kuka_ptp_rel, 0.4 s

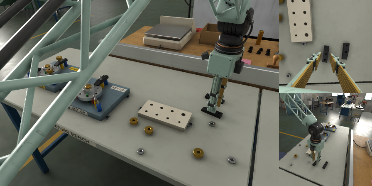R joints 8 57 71 0 52 -89, 982 -137 55, -1 1 -100, 98 -17 -1, 42. Torso joints 159. Base. Camera 287 -204 579, 69 43 -58, 50 -86 -5

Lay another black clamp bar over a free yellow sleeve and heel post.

PTP_REL {A1 0.01, A2 0.16, A3 0.01, A4 0.00, A5 -0.17, A6 -0.01}
